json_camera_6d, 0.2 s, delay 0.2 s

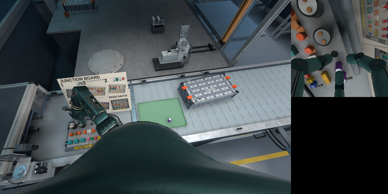R -374 142 794, 1 51 86, 64 -66 39, 32, tips 0 -24 152, 20 12 153, -22 13 152. Base. Camera 855, 0 -50 -87
{"arm": {"position": [-0.374, 0.142, 0.794], "rotation": [-0.766, -0.547, 0.339, 0.643, -0.661, 0.387], "gripper": 0.032, "thumb": [0.000, -0.024, 0.152], "index": [0.020, 0.012, 0.153], "middle": [-0.022, 0.013, 0.152]}, "base": [0.000, 0.000, 0.000]}

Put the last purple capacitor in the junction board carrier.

{"arm": {"position": [-0.275, 0.116, 0.807], "rotation": [-0.479, -0.748, 0.459, 0.878, -0.413, 0.242], "gripper": 0.027, "thumb": [0.000, -0.021, 0.152], "index": [0.019, 0.011, 0.153], "middle": [-0.020, 0.011, 0.152]}, "base": [0.000, 0.000, 0.000]}
